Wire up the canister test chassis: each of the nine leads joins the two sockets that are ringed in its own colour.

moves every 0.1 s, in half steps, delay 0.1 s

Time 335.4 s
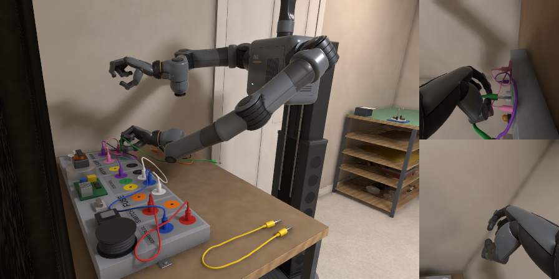C516 R415514479424564494436423495009t518528608i526565608m506544575r487540567e466494574 L412578487417536458555546430000t514466608i525445610m506455563r486457556e532533446

L500510500
L500514500t505488495i499511493m500500501r500501501
Lt505487494i499513492
Lt506485493i499515491
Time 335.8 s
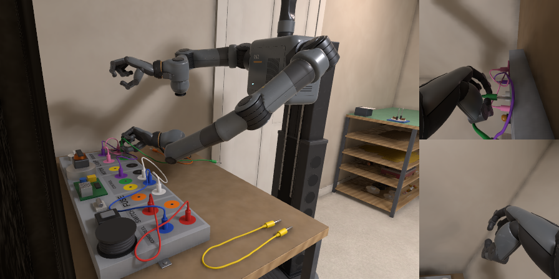C516 R415514479424564494436423495009t518528608i526565608m506544575r487540567e466494574 L412579488416536458555547430000t513465608i525444610m506455563r486457556e532533447

L499512497499500497500t507484492i499516490
Lt507482491i499517488
Lt507482490i498518487
L500508496
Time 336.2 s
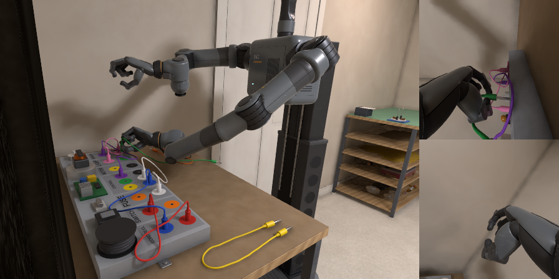C516 R415514479424564494436423495009t518528608i526565608m506544575r487540567e466494574 L412579488417536458555546430000t513464607i525444610m506455563r486457556e532534447

L500496496
L499482494
L499468497
L500462500t507486493i499515491
